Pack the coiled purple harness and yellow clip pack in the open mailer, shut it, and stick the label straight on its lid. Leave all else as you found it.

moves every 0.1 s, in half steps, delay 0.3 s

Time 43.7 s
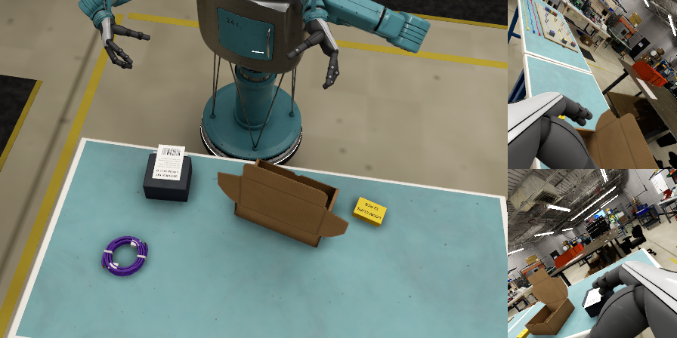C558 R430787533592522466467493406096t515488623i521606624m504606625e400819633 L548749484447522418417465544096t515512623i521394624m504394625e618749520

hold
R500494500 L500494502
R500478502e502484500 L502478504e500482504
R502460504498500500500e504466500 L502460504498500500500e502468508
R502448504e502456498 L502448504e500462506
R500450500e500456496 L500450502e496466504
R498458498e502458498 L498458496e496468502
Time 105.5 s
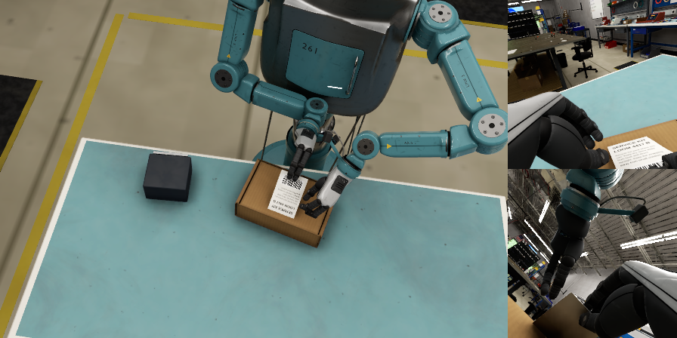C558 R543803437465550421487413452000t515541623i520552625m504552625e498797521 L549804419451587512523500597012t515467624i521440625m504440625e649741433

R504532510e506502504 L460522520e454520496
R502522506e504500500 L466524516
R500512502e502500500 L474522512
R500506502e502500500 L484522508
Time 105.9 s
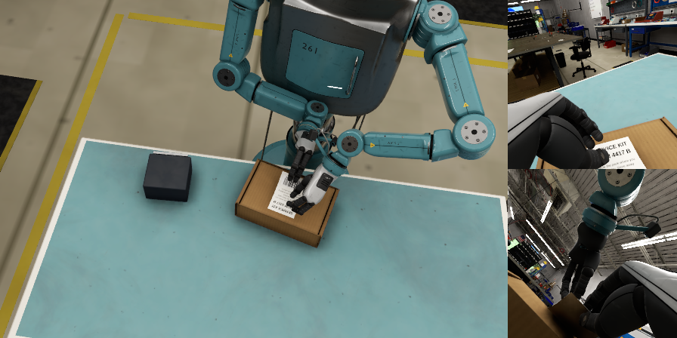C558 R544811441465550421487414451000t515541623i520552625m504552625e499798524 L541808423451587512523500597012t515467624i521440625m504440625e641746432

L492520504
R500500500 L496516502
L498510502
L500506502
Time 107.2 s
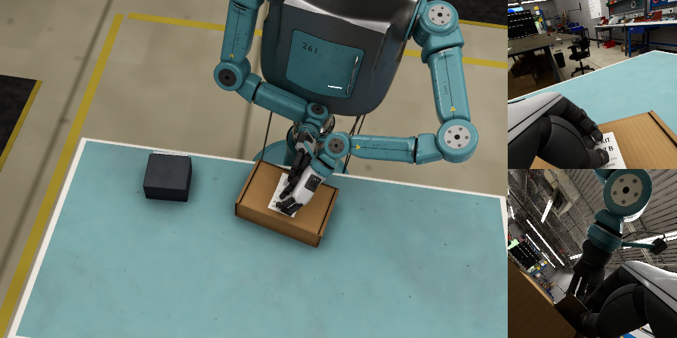C558 R545813441465550421487414451000t515541623i520552625m504552625e500798524 L535814425451587511523500597012t515467624i521440625m504441624e633751432

hold
R500498500t500504499i500496499m500498499 Lm500496503
R500494500t500501500i500499500m500499500
R500492500t500499500i500501500m500501500
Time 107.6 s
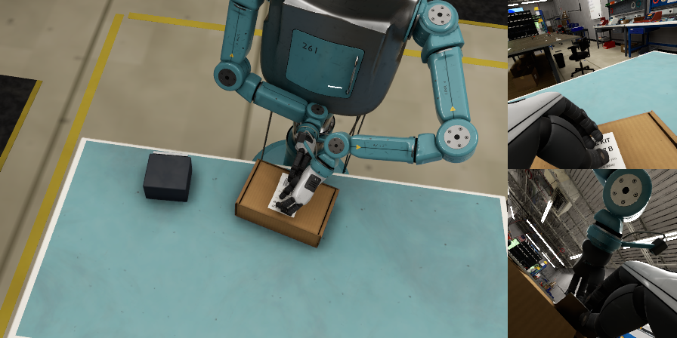C558 R545813441465550421487414451000t515541623i520552625m504552625e500798524 L535814425451586511523501597012t515467624i521440625m504441624e633751432

R500492500t500498500i500502500m500502500 Lm499495503
R500494500t500498500i500503500m500503500
R500494500t500497500i500503500m500503500
Rt500490500i500509500m500511500
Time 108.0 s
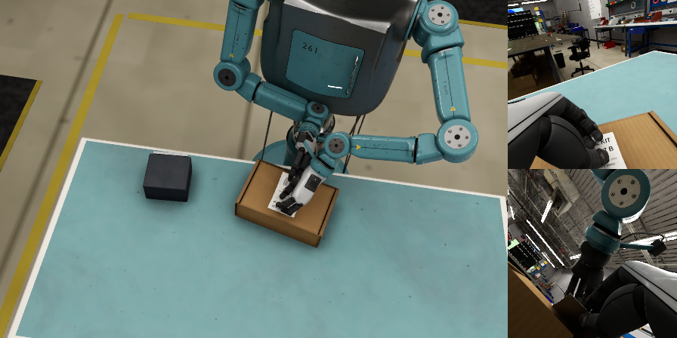C558 R545812441465550421487414451000t515540624i520553625m504552626e500798524 L535814425451586511523501597011t515467624i521440625m504441625e633751432

R502498502t500487500i500509500m500511500 Lm500494503
Rt499487500
R502500504t499490500
R502500506 Lm499493503
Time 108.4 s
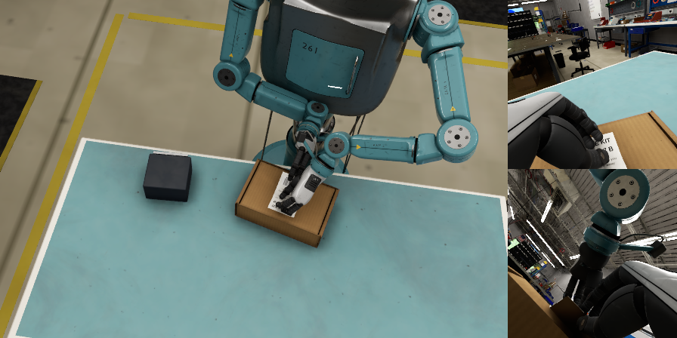C558 R545811441465550421487414451011t516533624i520559625m504559625e499798524 L535814425451586511523501597011t515467624i521440625m504441625e633751432

hold
Rt498499500 Lm499493504
R504498506i501501501
Rt498501500 Lm499492504
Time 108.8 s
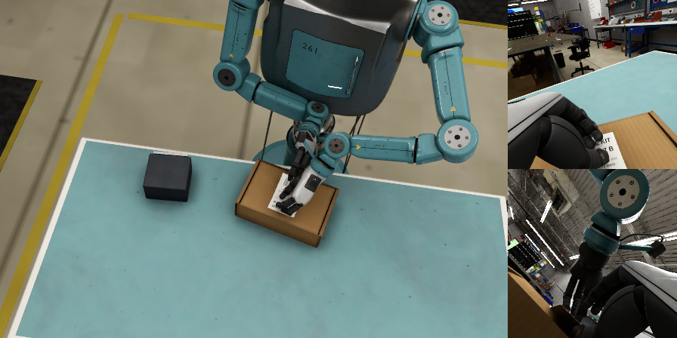C558 R544811441464550421487414451027t516523624i520564625m504565625e499798524 L535814425451586511523500597011t515467624i521440625m504441625e633751432

R502500504t498503500
Rt500505500
Rt501505500i500500499 Lm500492503
hold
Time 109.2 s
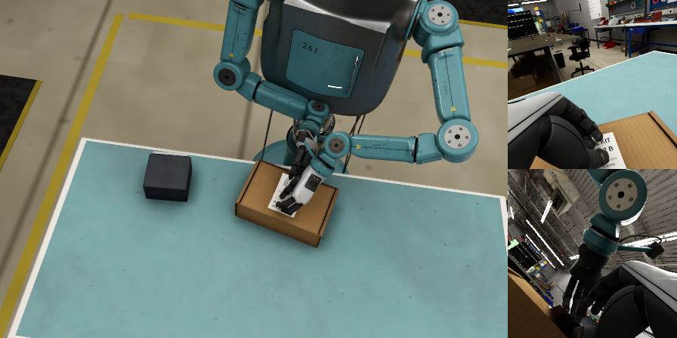C558 R545811442465550421487414451028t515523624i521566626m504565626e500798524 L535814425451586511523501597012t515467624i521440625m504440625e633751432

hold
L500510500
R500500500
R502500508500492500500
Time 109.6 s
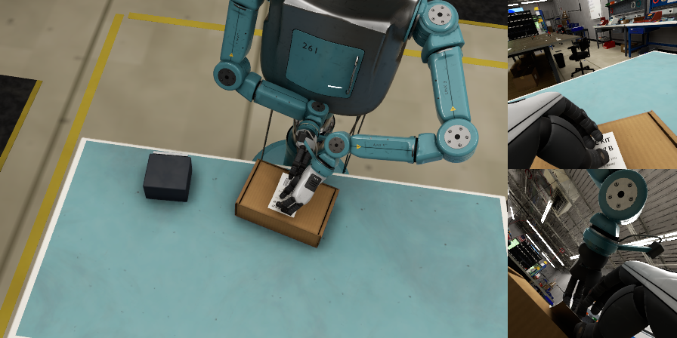C558 R545811442465550421487414451023t515528624i521565625m504565626e500798525 L535814425451586511523501597012t515467624i521440625m504440625e633751432

R504500520500484500500
R498496534500478500500 L500508500m499491504
R488490544500476500500t500497500i500503500m500504500 L500506500
R456480548500484500500t500491500i500509500m500509500e418480531 L500498500
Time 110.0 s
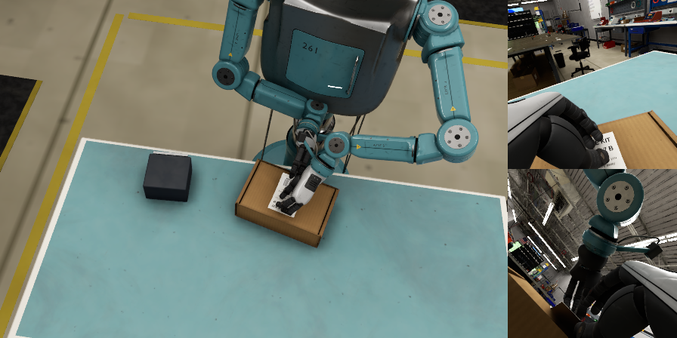C558 R545811444468550420489414451023t515528624i521565625m504565626e498798525 L535814425451586511523500597012t515467624i521440625m504440625e633751432

R426470547t500486500i500514500m500514500e410470537 L500488502
R410464543500500498500t500482500i500517500m500515500e410462543 L504484508
R404462541500502494500t500481500i500518500m500517500e414456547 L508482518m500501499
R400466531500506490500t500481500i500518500m500519500e420452547 L516490534m501507497
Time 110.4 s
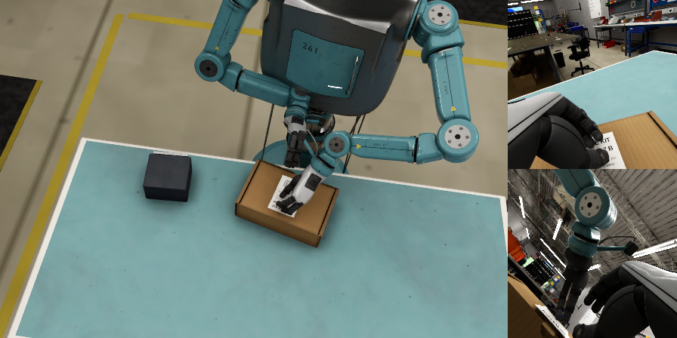C558 R540808453479550416496414450033t515523624i521571625m504571626e485796531 L535813425451587512523500597014t515467624i521440625m504436627e633751432

R396470521498510484500t500484500i500518500m500519499e428446545 L520500542
R394470517498512482500t500486499i500513500m500517500e434440544 L516512534m500505498
R392470517500512480500t500489499e436434546 L508520518
R392472517500512480500i500504499e440428546 L502524506
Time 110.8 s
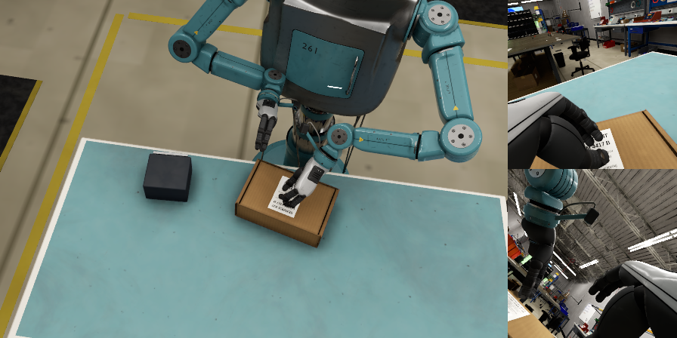C558 R519800460480552417490415449077t515501625i522593625m504593626e466786540 L538811430451587512523500597014t515467624i521440625m504436627e635750432

R394472517500512482500 L500522502
R400472515500512482500
R414476513500510484500 L502506502m500499501
R444486510500506490500 L502496502500500498500
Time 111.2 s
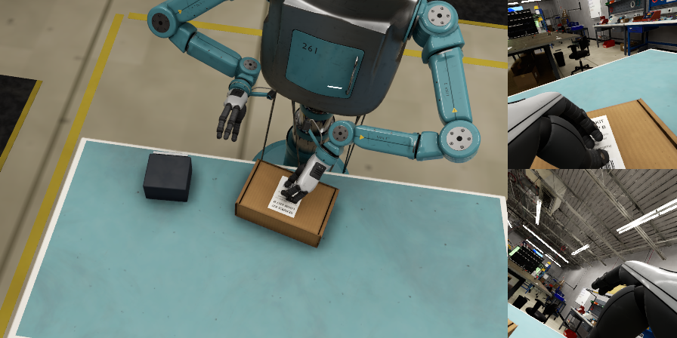C558 R496794464481555419473417450096t515488623i522604625m504606626e452772550 L539814434451586511523500597012t515467624i521440625m504440625e636753433

R476494504 L502486504
L506480514
L512482526e506494498
R500500500 L518494536e506502502
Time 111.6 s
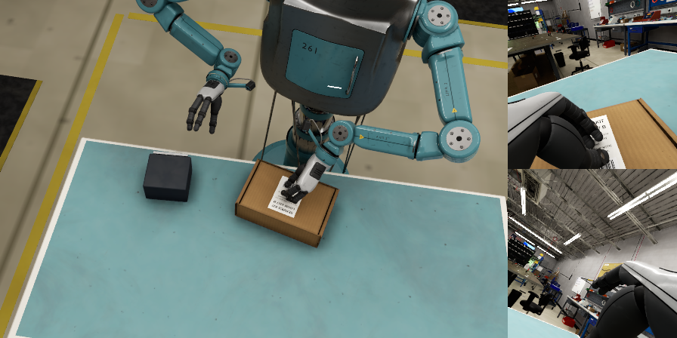C558 R481790466482557420463421452096t515488623i522605624m504606626e444758558 L539814434452587511523500597012t515467624i521440625m504439625e636753433

L518504540e506512506
L512516528e502516506
L504522512e500514506
L500522504e498512506
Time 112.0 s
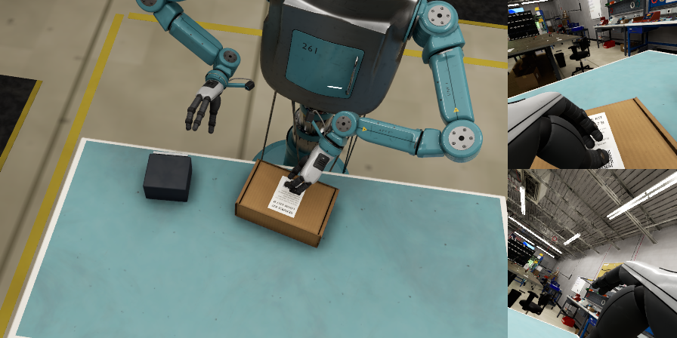C558 R480790466482557420463421452096t515488623i522605624m504606626e444757558 L542811440452587511523500597012t515467624i521440625m504439626e637752433

L500516502e500508504
Le500504500
L502504502
L502492502
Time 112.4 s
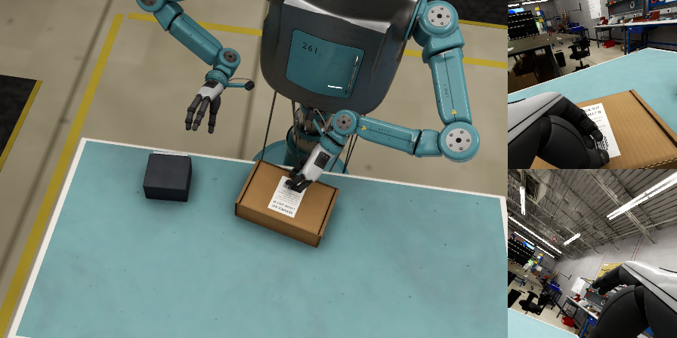C558 R480790466482557420463421452096t515488623i522605624m504606626e444757558 L543815442451587511523501597012t515467624i521440625m504440625e637755435

L506478496
L522462476
L542456456
L560454442e578444505
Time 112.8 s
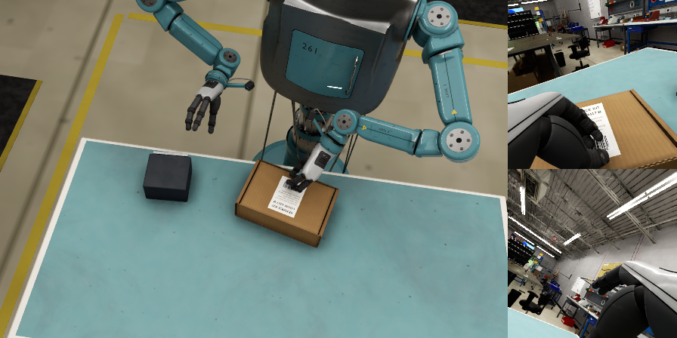C558 R480790466482557420463421452096t515488623i522605624m504606626e444757558 L543814443452587511523500597012t515467624i521440625m504439625e637755434

L572456437t500503500i500497500m500497500e590440515
L580460437t500508500i500491500m500492500e596442527
L586464441t500513500i500486500m500487500e596448539
L590466441t500517500i500483500m500486500e592456549
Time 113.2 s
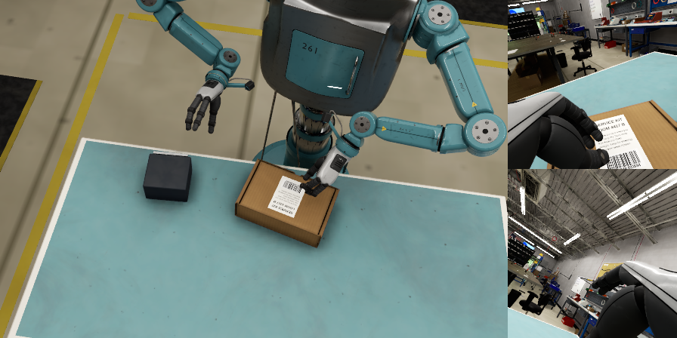C558 R480790466482557420463421452096t515488623i522605624m504606626e444757558 L553805433452587511523500597013t515467624i521440625m504439626e648747434

L590468441t500519500i500482500m500485500e588460555
L590468441t500519500i500482500m500483500e574464557
L588468441t500519500i500482500m500481500e564468556
L590468443t500517500i500482500m500479500
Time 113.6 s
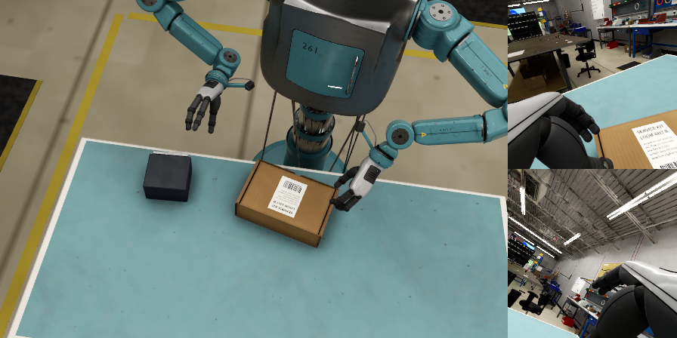C558 R481790466482557420463421452096t515488623i522605624m504606626e444757558 L572797421451587511523500597042t515481625i521424626m504425626e669736442

L586470445t500514499i500487499m500482499
L570476454t500511498i500492499
L550482466i500496499
L528490482m500498500
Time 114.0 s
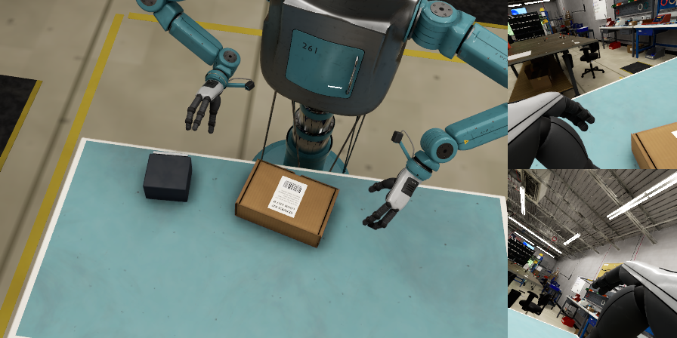C558 R480790466482557420463421452096t515488623i522605624m504606626e444757558 L591790408451587511523500597088t515504625i521400626m504402626e683729455

L510496494500500500500
hold
hold
hold
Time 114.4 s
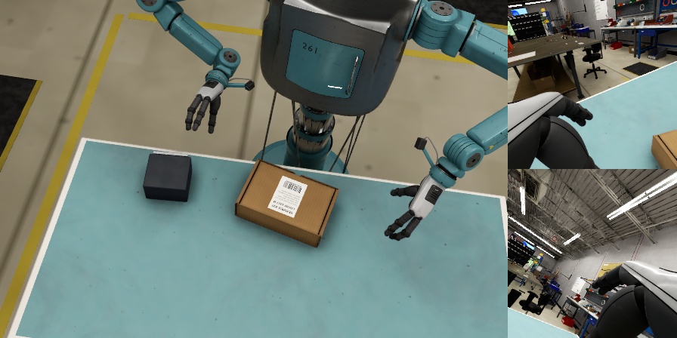C558 R480790466482557420463421452096t515488623i522605624m504606626e444757558 L600787403451587511523500597096t515512623i521395625m504394625e688728461

hold
hold
hold
hold
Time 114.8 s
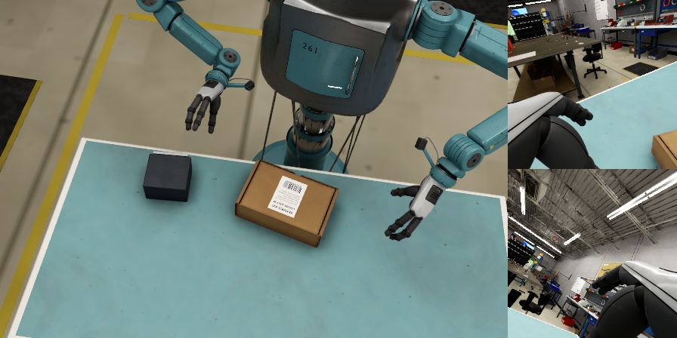C558 R480790466482557420463421452096t515488623i522605624m504606626e444757558 L600787403451587511523500597096t515512623i521396625m504394625e688728462

hold
hold
hold
hold
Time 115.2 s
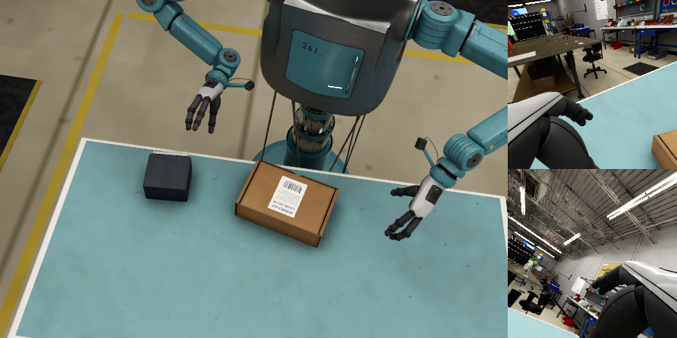C558 R480790466482557420463421452096t515488623i522605624m504606626e444757558 L600787403451587511523500597096t515512623i521396625m504394625e688728462

done
